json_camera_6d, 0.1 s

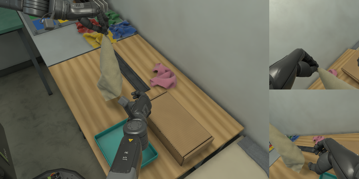R -21 35 789, -52 -17 84, 78 -50 38, 34, tips 14 23 124, 21 71 125, 4 71 125, -13 72 122, -28 74 110. L -109 -206 730, 47 46 75, -84 50 22, 0, tips 13 -46 123, 22 -52 126, 3 -50 126, -13 -47 122, -27 -49 109. Base. Camera 841, 0 -65 -76
{"right": {"position": [-0.021, 0.035, 0.789], "rotation": [-0.358, -0.849, -0.388, 0.779, -0.501, 0.378], "gripper": 0.034, "thumb": [0.014, 0.023, 0.124], "index": [0.021, 0.071, 0.125], "middle": [0.004, 0.071, 0.125], "ring": [-0.013, 0.072, 0.122], "little": [-0.028, 0.074, 0.110]}, "left": {"position": [-0.109, -0.206, 0.730], "rotation": [0.275, 0.731, -0.625, -0.837, 0.502, 0.219], "gripper": 0.000, "thumb": [0.013, -0.046, 0.123], "index": [0.022, -0.052, 0.126], "middle": [0.003, -0.050, 0.126], "ring": [-0.013, -0.047, 0.122], "little": [-0.027, -0.049, 0.109]}, "base": [0.000, 0.000, 0.000]}

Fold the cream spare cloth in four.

{"right": {"position": [-0.021, 0.035, 0.789], "rotation": [-0.358, -0.849, -0.388, 0.779, -0.501, 0.378], "gripper": 0.034, "thumb": [0.015, 0.023, 0.124], "index": [0.021, 0.071, 0.125], "middle": [0.004, 0.071, 0.125], "ring": [-0.013, 0.071, 0.122], "little": [-0.028, 0.073, 0.110]}, "left": {"position": [-0.110, -0.206, 0.730], "rotation": [0.180, 0.751, -0.635, -0.867, 0.426, 0.258], "gripper": 0.000, "thumb": [0.019, -0.074, 0.108], "index": [0.019, -0.031, 0.116], "middle": [0.005, -0.040, 0.121], "ring": [-0.013, -0.047, 0.122], "little": [-0.027, -0.049, 0.109]}, "base": [0.000, 0.000, 0.000]}
